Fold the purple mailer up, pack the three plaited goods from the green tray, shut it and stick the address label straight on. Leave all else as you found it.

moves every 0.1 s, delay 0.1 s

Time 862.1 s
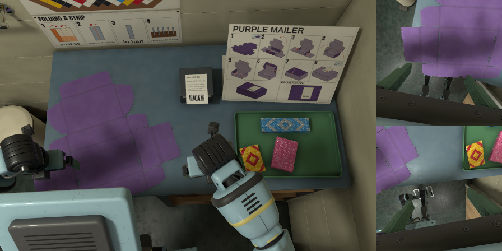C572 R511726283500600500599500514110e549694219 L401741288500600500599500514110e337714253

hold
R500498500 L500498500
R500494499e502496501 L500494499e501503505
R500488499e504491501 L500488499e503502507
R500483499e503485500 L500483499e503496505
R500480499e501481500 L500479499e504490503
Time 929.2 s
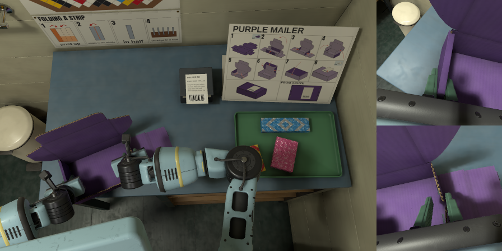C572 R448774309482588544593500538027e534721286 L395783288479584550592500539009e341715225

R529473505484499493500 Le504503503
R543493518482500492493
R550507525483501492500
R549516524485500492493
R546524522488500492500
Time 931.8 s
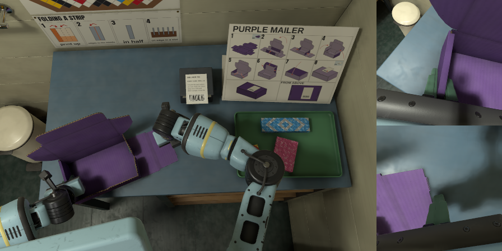C572 R486785322505600502592494538000e547718282 L395783288479584550592500538009e341714225

R491504497
R492503497499500502500
R495502498498500503500
R496500499496500508500
R496498499494500514500
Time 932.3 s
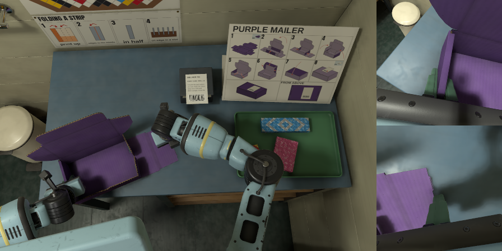C572 R484785322503600501592497538000e547719282 L395783288479584550592500538009e341714225

R496496499493500518500
R495495498492499519500
R495493498491499520500
R494493498490500522500
R490494496489500525500
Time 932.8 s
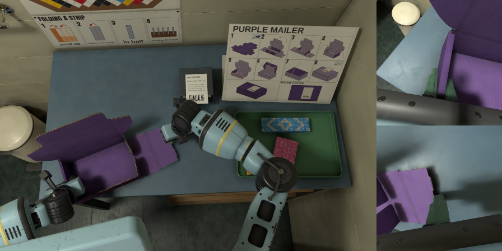C572 R484782321466593486586537535000e557723277 L395783288480584550592500538009e341714225

R486495494488499527500e508513492
R480494492489499526500
R474494489490499523500
R476493491493500515500
R480492492497500508500
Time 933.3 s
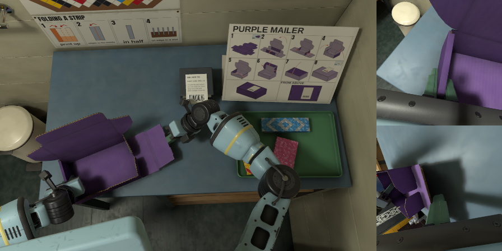C572 R475778318432568472563573526000e559730274 L395783288480584550592500538009e341714225

R480488492
R478484491499499501510
R480485493499500501507
R484489494499500502540
R486494495499500502540
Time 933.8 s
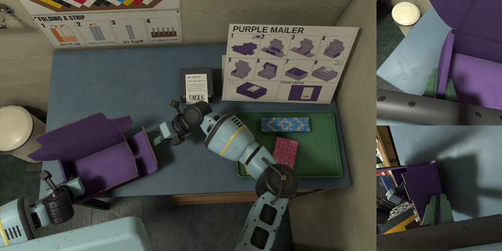C572 R467771314430565471560576525004e558729275 L395783288480584550592500538009e341714225

R487497495499499502540
R491499497499499502536
hold
hold
R499501500500500499500
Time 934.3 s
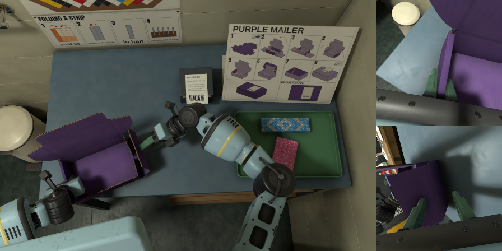C572 R463769313428563470558578524054e556730275 L395783288480584550592500538009e341714225

hold
hold
R500502501
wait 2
R496501499
R491500497500500500510
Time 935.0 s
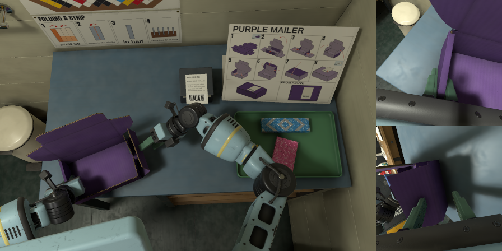C572 R463769312428563470558578524054e556730275 L395783288480584550593500538009e341714225

R483501494500500499500e493496505
R478503492501500498508e489497507
R477502491502500497500
R479501492502500495494
R482498493502499494500
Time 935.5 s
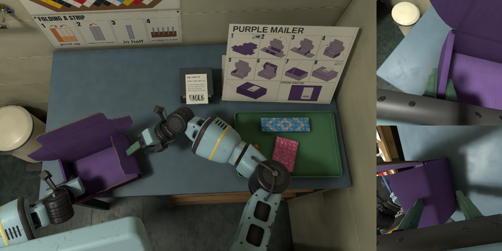C572 R452769308431567472561575526068e551729278 L395783288480584550593500538009e341714225

R485497495503500493493
R487499496505501491493
R488502497508502488495
R490505499513504484500
R492508501517506481500
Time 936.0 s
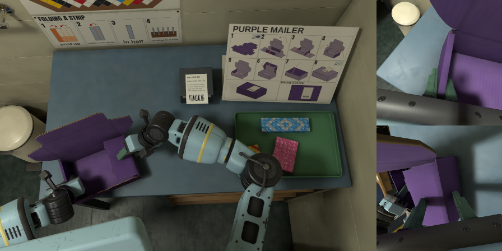C572 R446769305446582484576557532056e545722282 L395783288480584550593500538009e341714225

R495511502520506480500e478476511
R497512504522505480500e475479510
R499515505522504482500
R500518505521503484494
R500518505520502488500
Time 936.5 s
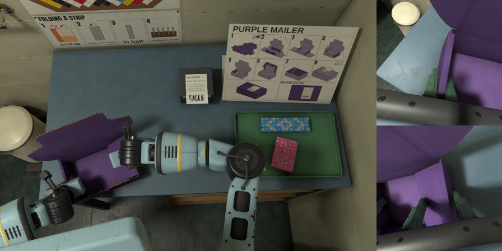C572 R444775306474595520591517538055e535714286 L395783288480584550592500538009e341714225

R501517506518501493493
R503514506514500499500
R503510506511500503493
R507505507508500503500e510503498
R509502506506500503493e511499498
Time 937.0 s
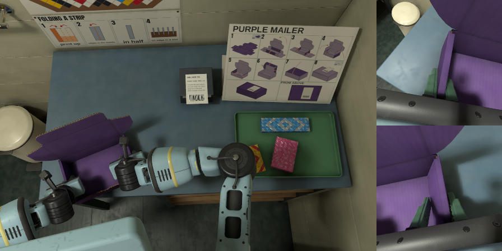C572 R445781309481586546592500538036e530717287 L395783288480584550592500538009e341714225

R507500505e508498499
R505500504501501500493e504500499 L500511501501499501500
hold
R503501503501500499493 L498511500
hold
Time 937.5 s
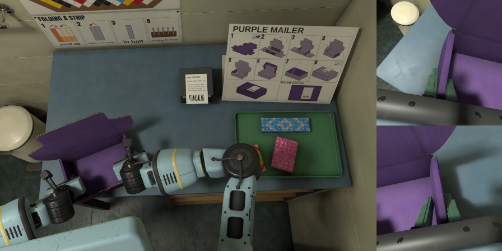C572 R447781310478584550592501538022e533717286 L396783288480584550592499538009e342714225

R501502502500500499493
hold
R500502502500500498493
hold
R499502501500499499495
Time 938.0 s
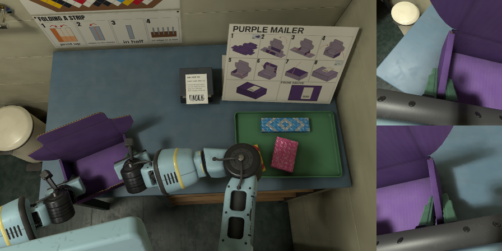C572 R448781310479584551593500538014e534717286 L396783288480584550592499538009e342714225

hold
R498502500500499499496
hold
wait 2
R497502499499499501497
hold
